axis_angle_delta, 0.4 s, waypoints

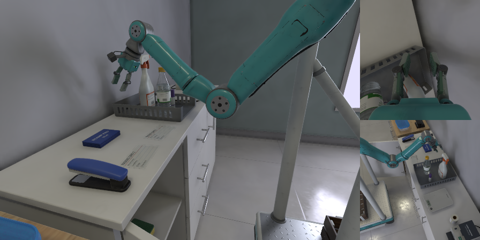R 1029 -84 526, 56 2 -83, 82 -21 54, 42. Camera 529 603 651, 30 -89 -35, -95 -31 -4

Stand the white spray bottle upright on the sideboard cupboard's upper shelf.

position: -2.2 -2.4 4.4; rotation: -0.55 -0.26 0.79 17.2
